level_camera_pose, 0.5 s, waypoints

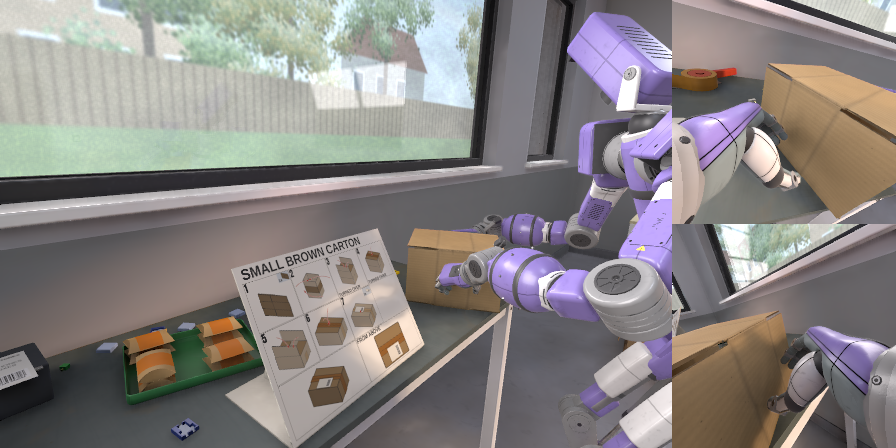R 427 388 1285, -43 61 -67, -90 -25 35, 55, tips 15 11 124, 21 82 125, 4 82 126, -12 82 122. L 356 388 967, 45 71 55, 77 0 -64, 55, tips 15 -12 124, 21 -82 125, 4 -82 126, -12 -83 122. Base. Camera 477, 0 22 98, 100 -2 0
R607597571457561433410475535055t500500500i500500500m500500500r500500500 L589597492545571555577500436055t500500500i500500500m500500500r500500500 B500500500

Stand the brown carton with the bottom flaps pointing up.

R606597568458561433409475534055 L591597496544571555578500437055
